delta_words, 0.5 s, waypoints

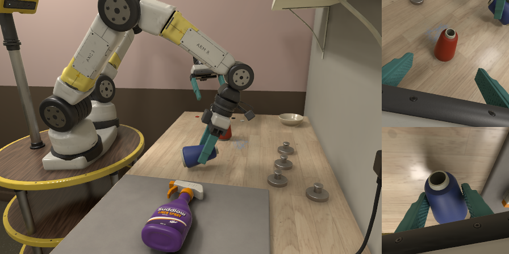R 21 364 751, -41 91 -2, 4 0 -100, 57. L 81 263 1103, 22 73 -65, -94 -1 -33, 110. Camera 417, -1 34 94, 100 4 0

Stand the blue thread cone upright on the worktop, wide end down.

R right 4 up 11 away 13 tipaway 3 ccw 14 tipright 15 close 10 L right 0 tipaway 0
